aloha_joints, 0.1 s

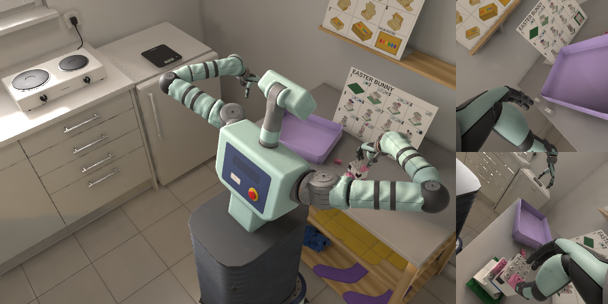R joints 99 86 -84 124 127 -51 -10, 436 -163 168, 0 0 -100, 26 97 0, 33, tips 13 16 104, 18 62 105, 3 60 105. L joints 109 134 -95 132 114 -60 27, 381 419 213, 0 0 -100, -98 18 0, 72, tips 13 3 104, 17 -81 105, 3 -82 106. Torso joints 177. Base. Camera -619 -704 1298, 42 58 -70, 78 -63 -5
[1.904, 2.335, -1.661, 2.295, 1.990, -1.049, 0.475, 0.89, 0.013, 0.003, 0.104, 0.017, -0.081, 0.105, 0.003, -0.082, 0.106, 1.722, 1.499, -1.462, 2.167, 2.223, -0.896, -0.178, 0.40, 0.013, 0.016, 0.104, 0.018, 0.062, 0.105, 0.003, 0.060, 0.105, 0.177, 0.000, 0.000, 0.000]

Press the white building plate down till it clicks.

[1.903, 2.333, -1.661, 2.295, 1.989, -1.049, 0.476, 0.89, 0.013, 0.003, 0.104, 0.018, -0.082, 0.106, 0.004, -0.081, 0.106, 1.681, 1.488, -1.472, 2.170, 2.175, -0.857, -0.191, 0.40, 0.013, 0.017, 0.104, 0.018, 0.062, 0.105, 0.003, 0.061, 0.105, 0.177, 0.000, 0.000, 0.000]
